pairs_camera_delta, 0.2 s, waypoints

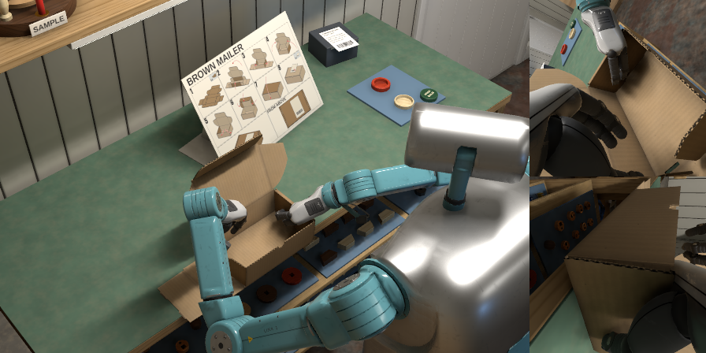R 60 94 1903, -43 7 90, -81 40 -42, 4, tips 12 38 123, 22 56 124, 4 57 124. L -94 132 1748, -25 58 77, -68 46 -57, 40, tips 15 -20 124, 21 -74 125, 4 -74 125. Base. Camera 2197, -1 -72 -69

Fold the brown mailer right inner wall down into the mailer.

R: position x=+0 y=+1 z=+1 rotation rx=+0.2 ry=-0.1 rz=+0.0 grip=-4 thumb thumb_x=+7 thumb_y=+25 thumb_z=-11 index index_x=-2 index_y=-14 index_z=-6 middle middle_x=+0 middle_y=-7 middle_z=-3 | L: position x=-1 y=+0 z=+0 grip=-1 thumb thumb_x=+0 thumb_y=+0 thumb_z=+0 index index_x=+0 index_y=+0 index_z=+0 middle middle_x=+0 middle_y=+0 middle_z=+0 | base forward=-2 left=-39 turn_left=+0.0
